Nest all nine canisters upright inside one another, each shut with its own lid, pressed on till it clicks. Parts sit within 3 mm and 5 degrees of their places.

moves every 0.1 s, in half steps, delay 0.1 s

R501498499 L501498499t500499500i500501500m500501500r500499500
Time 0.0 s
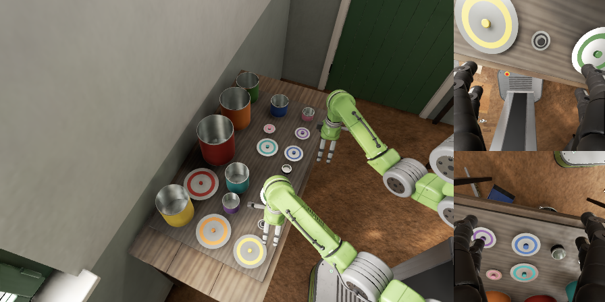C557 R579753421500600500477500403127t518426647i518574647m482574647r482426647e622711360 L521753342500600500523500597126t518574647i518426647m482426647r482574647e573706288

R496494498501496501500t500506500i500494500m500494500r500506500 L494490503501500501500t500494500i500506500m500506500r500494500
R486490499501490504500t500512500i500489500m500489500r500511500 L484476509503502506500t500488500i500512500m500512500r500488500
R470482503501480510500t500511500i500489500m500489500r500511500 L468456518502504509500t500489500i500512500m500512500r500488500
R456472505501472513500t500509499i500489499m500489499r500511499 L453438529502506511500t500491500i500511500m500511500r500489500
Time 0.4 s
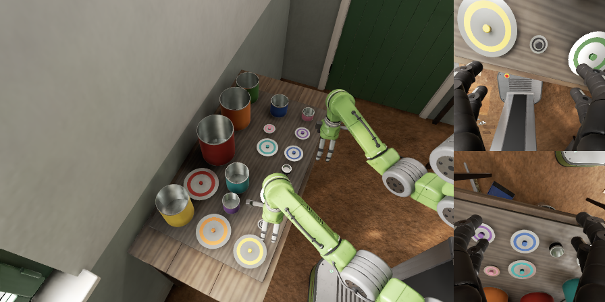C557 R577752422498600500482500402115t518435647i518565647m482565647r482435647e622711360 L518750344498600501523500597114t518565647i518435647m482435647r482565647e572705288

R446466506501466516500t500506500i500489500m500489500r500511500 L443426536505508514500t500494500i500511500m500511500r500489500
R442464507502464517500t500505500i500489500m500489500r500511500 L442422537505508517500t500495500i500511500m500511500r500489500
R440462506499464517500t500506500i500488500m500488500r500512500 L446426533505508517500t500495500i500511500m500511500r500489500
R439460504499464517500t500507500i500489500m500489500r500511500 L458432528506506516500t500493500i500511500m500511500r500489500
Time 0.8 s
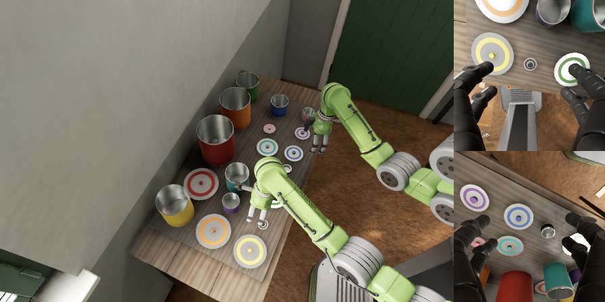C557 R565745423487599499506500400094t518443647i518552647m482552647r482448647e618709365 L506735352488599503529500596092t518557647i518448647m482448647r482552647e566696295

R439458504498464518500t500508500i500489500m500489500r500511500 L469450520505506512500t500492500i500511500m500511500r500489500
R438458503496464517500t500508500i500488500m500488500r500512500 L480464513t500491500i500511500m500511500r500488500
R436456504495466515500t500508500i500488500m500488500r500512500 L488480505501502504500t500491500i500512500m500512500r500488500
R436456504494466517500t500509500i500488500m500488500r500512500 L497490500t500491500i500511500m500511500r500490500
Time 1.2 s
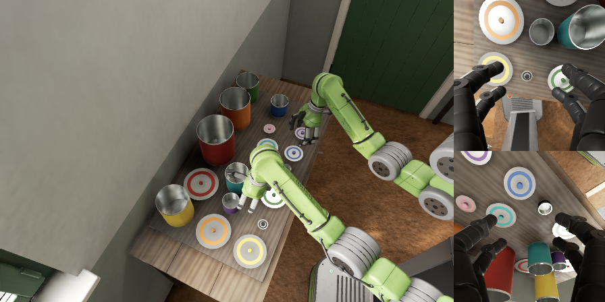C557 R553738425478597493529500404073t518452647i518541647m482541647r482459647e612705372 L500727356482598506532500595073t518548647i518459647m482459647r482540647e562689299

R442458504494468517500t500509500i500488500m500488500r500512500 Lt500492500i500505500m500505500r500495500
R452460503495470515500t500511500i500488500m500488500r500512500 L503498497500500500500t500490500i500504500m500504500r500496500
R464470503497476511500t500512500i500487500m500487500r500513500 Lt500499499i500503499m500503499r500497499
R476478500497484508500t500512500i500487500m500487500r500513500 Lt500492499i500514497m500514497r500486497
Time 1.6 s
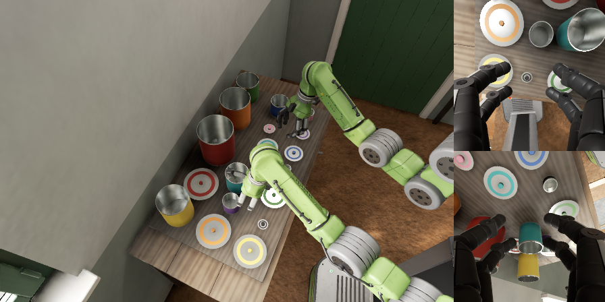C557 R540729426470594482553500415044t518465647i518525647m482525647r482475647e604698380 L499726356481598506532500595051t518536647i518469647m482469647r482531647e562688299

R487488498498492504500t500512500i500489500m500489500r500511500 Lt500497500i500501500m500501500r500499500
Rt500513500i500494500m500494500r500506500 Lt500495501
R501498499500498500500t500513500i500496500m500496500r500504500 Lt500498500r500506501
R503498497t500503499i500494498m500494498r500506498 Lt500498500
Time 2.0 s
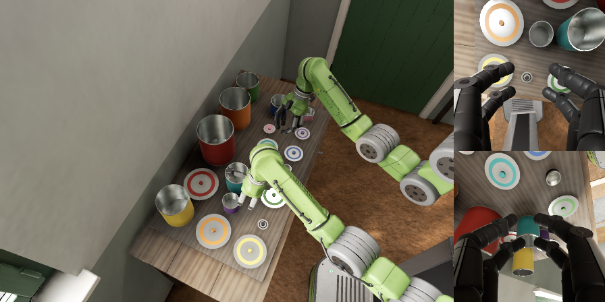C557 R537727426469593479557500418020t518478647i518514647m482514647r482486647e602696383 L499726356481598506532500595042t518532647i518473646m482473646r482527646e562688299

R503498497500500500500t500510495i500482492m500482492r500518492
Rt500502499i500499499m500499499r500501499 Li500499500m500499500
Rt500509498i500493497m500492497r500508497
Rt500512495i500487493m500483491r500517491
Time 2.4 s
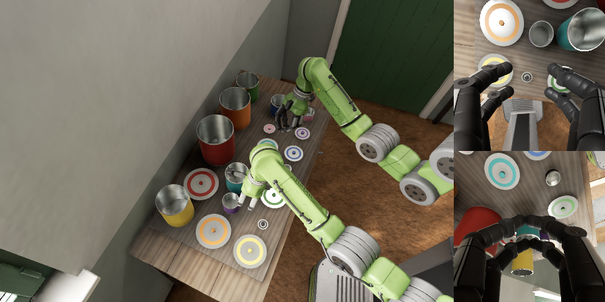C557 R537727426470593479558500418000t518488645i518504644m482507645r482493645e602695383 L499726356481598506532500595043t518530647i518471647m482471647r482530646e562688299

R503496494t500515493i500481489m500478488r500522488 L503496494
Rt500497502i500506502m500503501r500497501
Rt500496503i500510504m500507503r500493503 L503498494
Rt500496502m500507502r500493502
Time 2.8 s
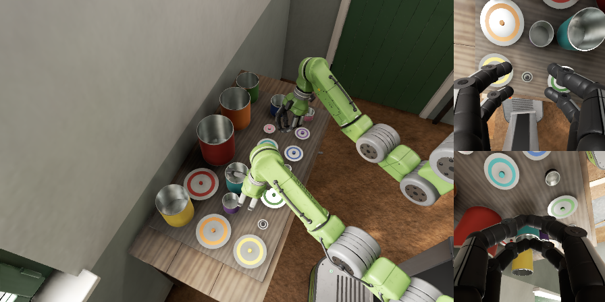C557 R537727426470593479558500418000t518491645i518505644m482507645r482493645e602695383 L499725356481598506532500595044t518530647i518470647m482470647r482530646e562688299

Rt500498501
hold
B503495498
Ri500499500 B508487494
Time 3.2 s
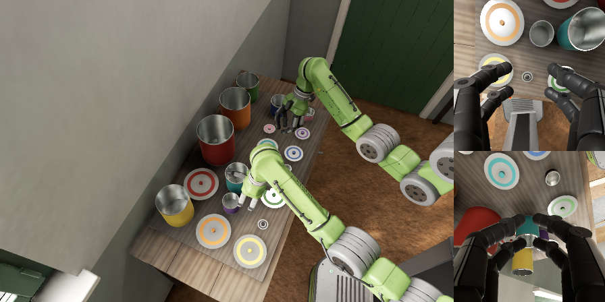C557 R537727426470593479558500418009t518488646i518512647m482512646r482488646e602695383 L499725356481598506532500595044t518530647i518470647m482470647r482530646e562688299

B515477490
Rm500499500r500501500 B520468487
B524460484
B528453481
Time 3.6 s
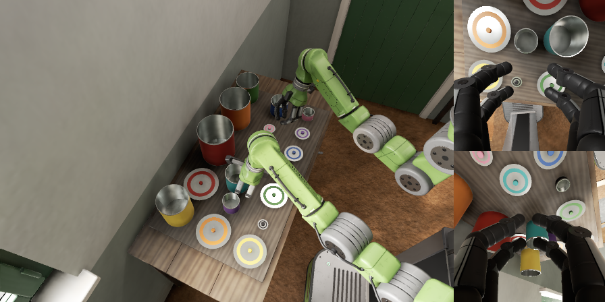C557 R537726439469593480555500417008t518488646i518511647m482512646r482488646e601695393 L497725370481598507535500594044t518530647i518470647m482470647r482530646e559688310

Ri500501500 B533447475
B536445476
B536443478
B536442477
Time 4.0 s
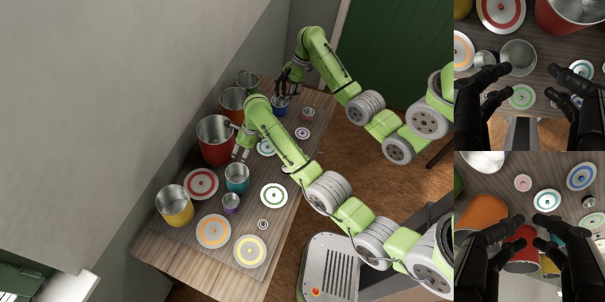C557 R539727471468593482550500413009t518488646i518512647m482512646r482488646e600695418 L495726405482598508541500591044t518530647i518470647m482470647r482530646e553688338

B534442476
B532444477
B530447478
B527452480
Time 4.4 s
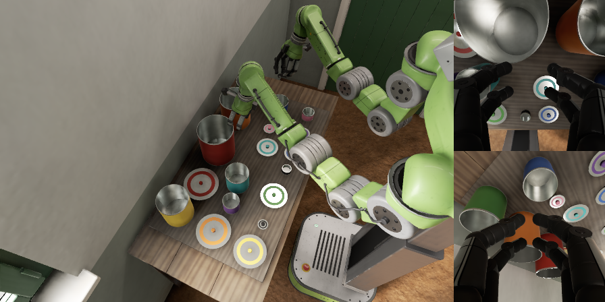C557 R543727505467593484544500410009t518488646i518512647m482512646r482488646e600695448 L495725442482598509547500588044t518530647i518470647m482470647r482530646e548688371

B524459483
B521467487
B516476490
B510485493
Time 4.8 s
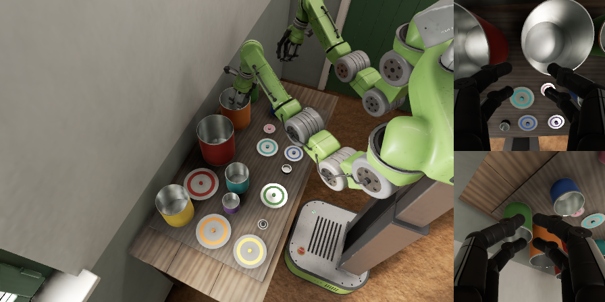C557 R547727525466593485540500408009t518488646i518512647m482512646r482488646e602695469 L496726464483598510551500586044t518530647i518470647m482470647r482530646e546689394

B504493497
hold
hold
hold
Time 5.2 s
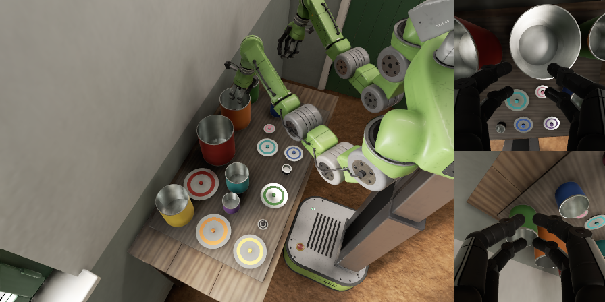C557 R548727530466593486539500408009t518488646i518512647m482512646r482488646e603695474 L496725470483598510552500586044t518530647i518470647m482470647r482530646e546689400

hold
hold
hold
hold
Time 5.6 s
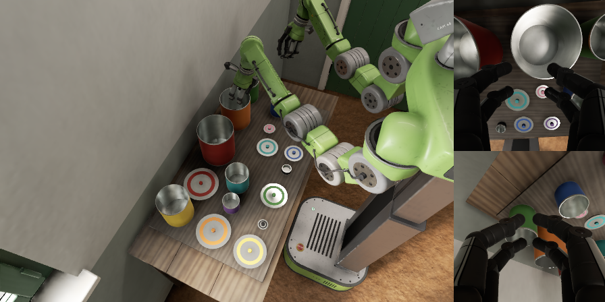C557 R548727530466593485539500408009t518488646i518512647m482512646r482488646e602695474 L496726470483598510552500586044t518530647i518470647m482470647r482530646e546688400

hold
hold
hold
E509501
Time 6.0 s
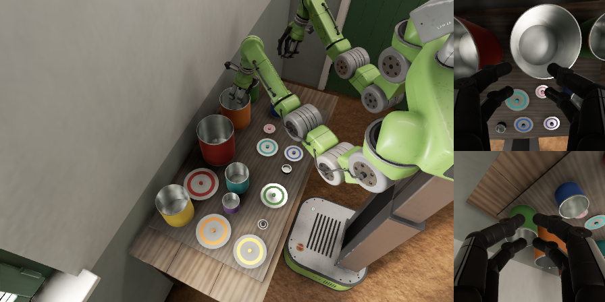C557 R548727530466593486539500408009t518488646i518512647m482512646r482488646e602695474 L496725470483598510552500586044t518530647i518470647m482470647r482530646e546688400

E533505
E565511
E592515
E601517
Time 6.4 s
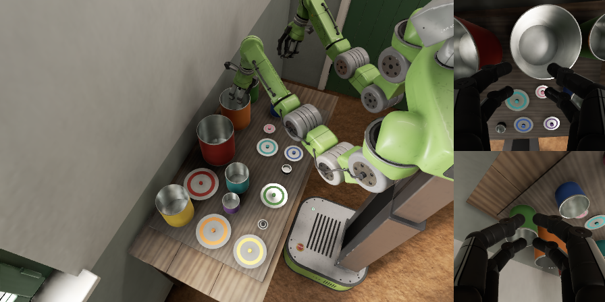C557 R548727530466593486539500408009t518488646i518512647m482512646r482488646e602695474 L496726470483598510552500586044t518530647i518470647m482470647r482530646e546688400

E587514
E556509
hold
hold
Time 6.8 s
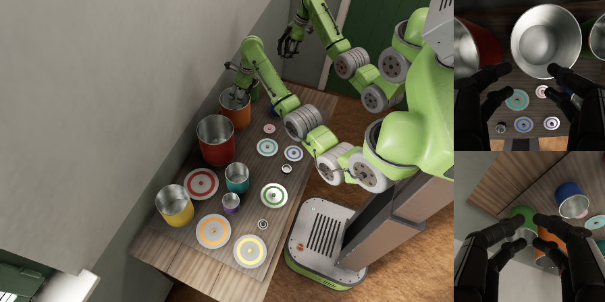C557 R548727530466593486539500408009t518488646i518512647m482512646r482488646e602695474 L496725470483598510552500586044t518530647i518470647m482470647r482530646e546688400

hold
hold
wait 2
L496502506500506500500
L491506518500512500500
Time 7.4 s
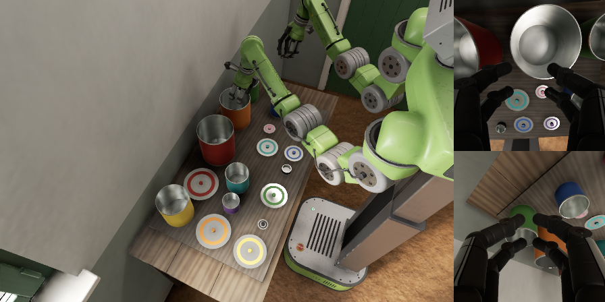C557 R548727530466593486539500408009t518488646i518512647m482512646r482488646e602695474 L496725470483598510552500586044t518530647i518470647m482470647r482530646e546688400

L482512533500522500500
L476520542500528500500
L472528544502532499500
L475532541503534501500
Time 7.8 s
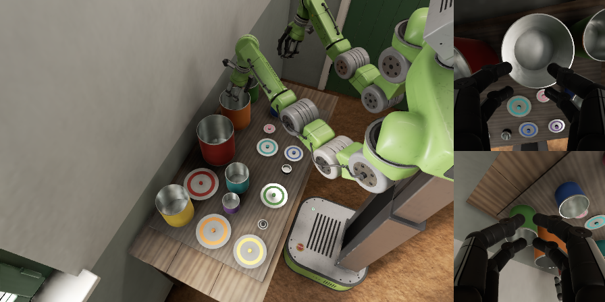C557 R548727530466593486539500408009t518488646i518512647m482512646r482488646e602695474 L493728476485598512563501578044t518530647i518470647m482470647r482530646e542685405

L483530530503532501500
L491526518503526501500
L497522508503518501500
L501520502503510501500
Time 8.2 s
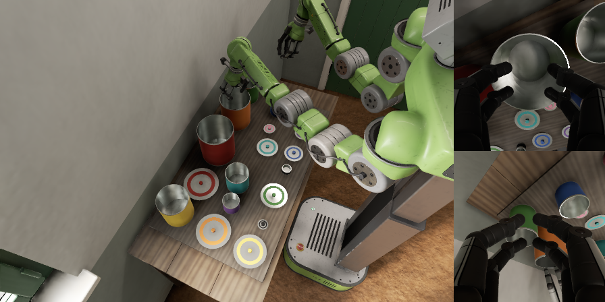C557 R548727530466593486539500408009t518488646i518512647m482512646r482488646e602695474 L489735484488598515578500562044t518530647i518470647m482470647r482530646e538680409

L501512497
hold
hold
hold
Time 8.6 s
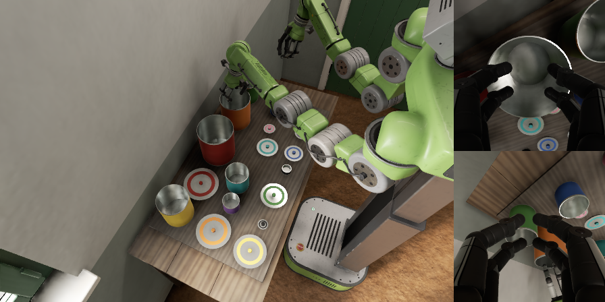C557 R548727530466593486539500408009t518488646i518512647m482512646r482488646e602695474 L488738484488598516581500559044t518530647i518470647m482470647r482530646e538682409

L501516497
L501536497
L502554495
L503560496
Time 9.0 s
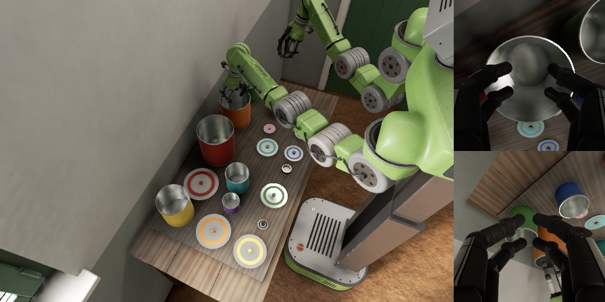C557 R548727530466593486539500408009t518488646i518512647m482512646r482488646e602695474 L488742485488598516581500559044t518530647i518470647m482470647r482530646e538683409

L502556495
L503544496
L502534495
L502526495
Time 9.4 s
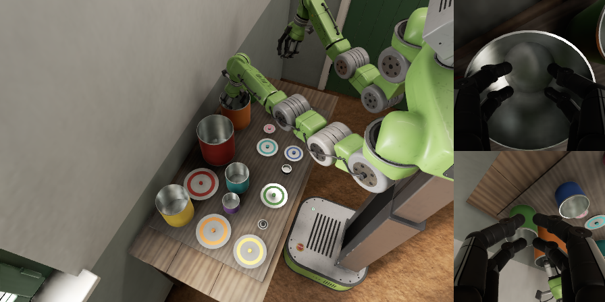C557 R548727530466593486539500408009t518488646i518512647m482512646r482488646e602695474 L488752485488598516581500559044t518530647i518470647m482470647r482530646e538686409

L502512495
hold
hold
hold
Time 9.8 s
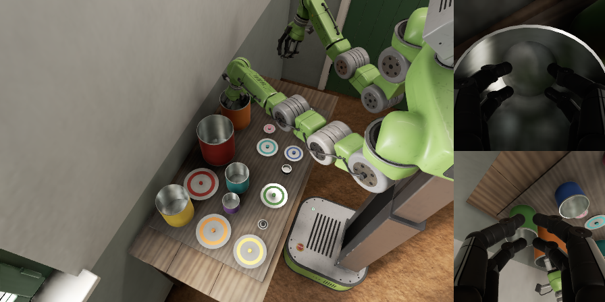C557 R548727530466593486539500408009t518488646i518512647m482512646r482488646e602695474 L488757485488598516581500559044t518530647i518470647m482470647r482530646e538687409

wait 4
Lt500505500i500495500m500495500r500506500
L502500495t500511500i500489500m500489500r500511500
Lt500514500i500486500m500486500r500514500
L504500494t500511500i500489500m500489500r500511500
L504500494t500512499i500488499m500489499
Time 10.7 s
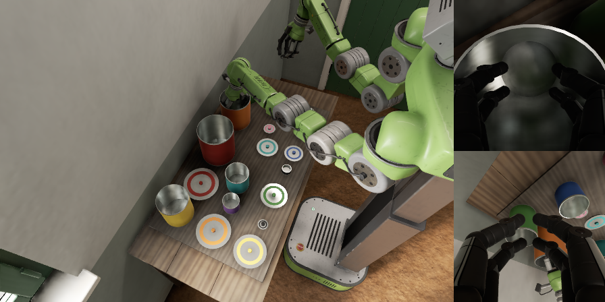C557 R548727530466593486539500408009t518488646i518512647m482512646r482488646e602695474 L488757485488598516581500559056t518536647i518464647m482464647r482538647e538687409

L503502496t500512499i500487499m500488499r500507500
L503500496t500513498i500486498m500487498r500508499
L502496495t500514498i500485498m500485498r500508499
L504482494t500515497i500484497m500484497r500509498
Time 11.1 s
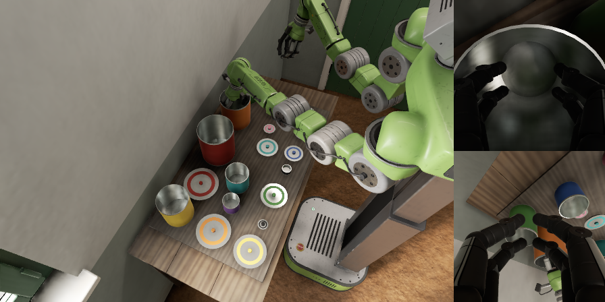C557 R548727530466593486539500408009t518488646i518512647m482512646r482488646e602695474 L488757485488598516581500559060t518539648i518463648m482463648r482541647e538687410

L502460495t500516497i500482497m500482497r500510498
L502428495t500518496i500480496m500481496
L500404491t500519496i500479496m500479496r500512498
L498390487t500521496i500477495m500477496
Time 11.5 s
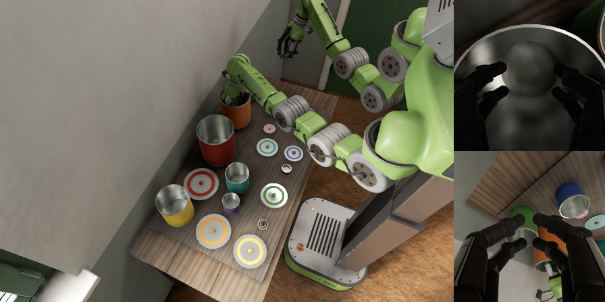C557 R548727530466593485539500408009t518488646i518512647m482512646r482488646e602695474 L488751484488598516581500559059t518538647i518463648m482463648r482541647e538687409

L496388482498498501500t500523496i500476495m500475496r500513498
L492390473498496501500t500524496i500474495m500474495r500514498
L486392467499494498500t500525495i500472494m500474494r500515498
L481398456499494498500t500525494i500471493m500473493r500515497
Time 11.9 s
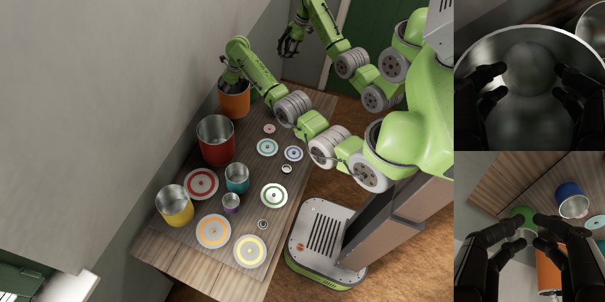C557 R548727530466593486539500408009t518488646i518512647m482512646r482488646e602695474 L487729482487598516580500560060t518539648i518463648m482462648r482541647e538679408

L479402446500492500500i500470492m500472492r500515496
L474416431500490500500i500468492m500470492r500515496
L467428421500490500500i500467491m500468491r500517496
L461450408497490499500t500525494i500465491m500466491r500518496
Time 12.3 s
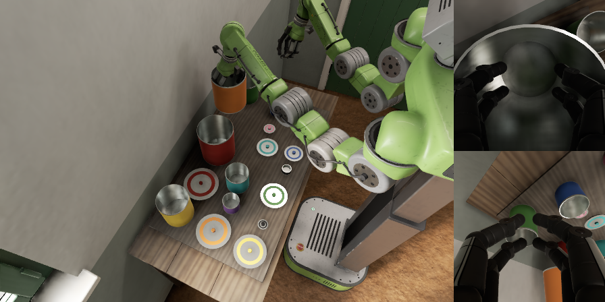C557 R548727530466593485539500408009t518488646i518512647m482512646r482488646e602695474 L482709472487598516577500564059t518539648i518463647m482463647r482541647e535672403

L457472401497490499500i500464490m500465491r500519496
L457490399499492498500t500525494m500464491r500520496
L458504402500492500500r500521495
L464518415498490501500m500464490r500522495
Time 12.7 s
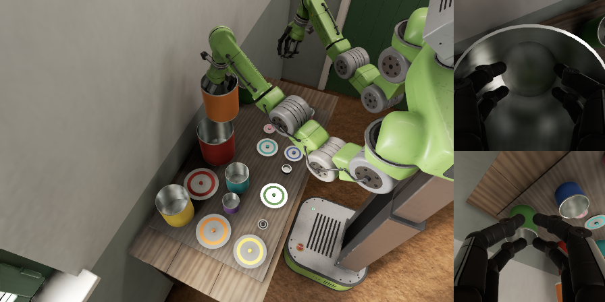C557 R548727530466593485539500408009t518488646i518512647m482512646r482488646e602695474 L474703453486598515572500569059t518538648i518463647m482463647r482541647e532672393

L473530433498490501500r500522495
L485530459r500524494
L492528477r500524494
L498514490500498500500r500525494
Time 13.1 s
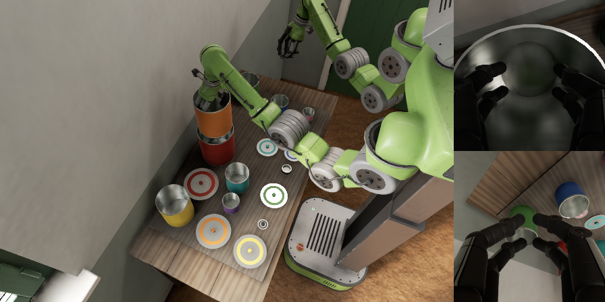C557 R548727530466593486539500408009t518488646i518512647m482512646r482488646e602695474 L468708440485598514568500573059t518538647i518463647m482462648r482541647e531677385

Lr500526493
Lr500527493
Lr500527493
Lr500528492
Lr500529492
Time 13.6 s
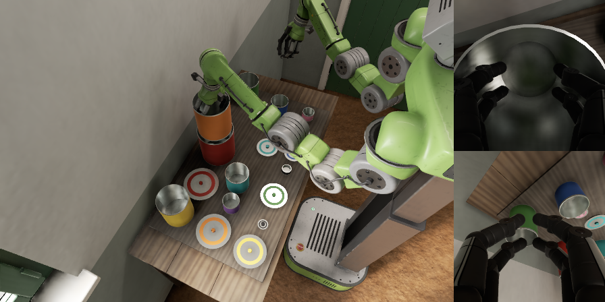C557 R548727530466593486539500408009t518488646i518512647m482512646r482488646e602695474 L467710439485598514568500574059t518538647i518463647m482462648r482541647e531679384

Lr500530492
hold
Lr500531491
Lr500531490
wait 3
L500510496
L500522496r500533491
L502534495
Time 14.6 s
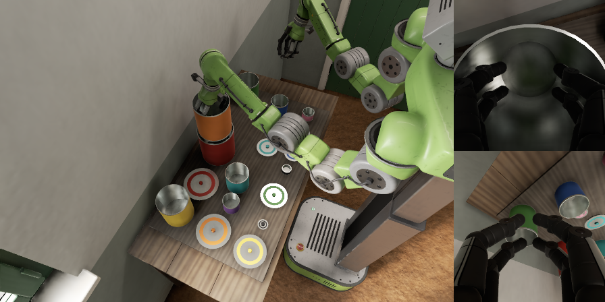C557 R548727530466593486539500408009t518488646i518512647m482512646r482488646e602695474 L467712439485598514568500574059t518538647i518463647m482462648r482540647e531679384

L502542495
L503560496
L503574496
L503582496m500465490r500531490
